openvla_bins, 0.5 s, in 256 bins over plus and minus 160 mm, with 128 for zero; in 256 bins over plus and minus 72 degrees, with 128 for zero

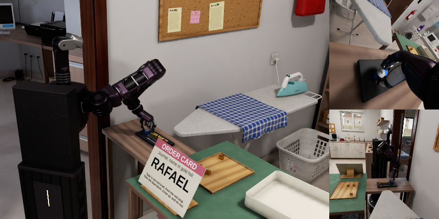R -94 106 2023, -3 92 40, 99 7 -8, 33, tips 13 17 104, 20 62 105, 5 62 105, -8 34 50, -18 34 44. Base. Camera 1805, 3 -92 -40

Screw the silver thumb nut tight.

129 128 129 129 87 110 109 128 128 128 128 129 128 129 128 128 128 128 130 128 128 129 128 128 128
